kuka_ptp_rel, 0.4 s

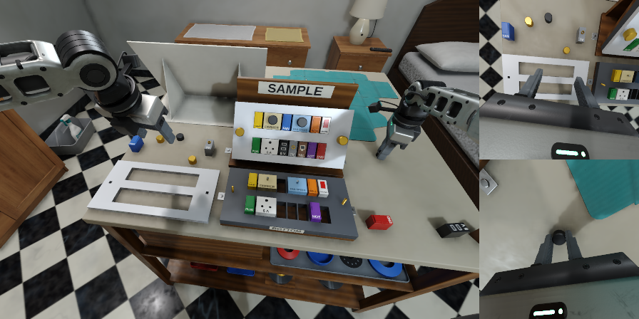R joints 71 45 -90 28 -84 71 -73, 515 -524 16, 0 0 -100, 82 -57 0, 25. L joints 91 40 -94 102 77 -72 41, 507 127 179, 31 -14 -94, -39 -92 0, 62. Torso joints 435. Base. Head -8 48. Camera 118 -11 506, 66 -9 -75, -14 -99 0

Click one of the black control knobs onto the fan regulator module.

R: PTP_REL {A1 2.53, A2 4.03, A3 -0.64, A4 7.55, A5 -1.28, A6 1.70, A7 3.84}
R: GRIP(14.9)
L: PTP_REL {A1 0.01, A2 0.06, A3 0.00, A4 0.10, A5 -0.02, A6 0.00, A7 0.05}
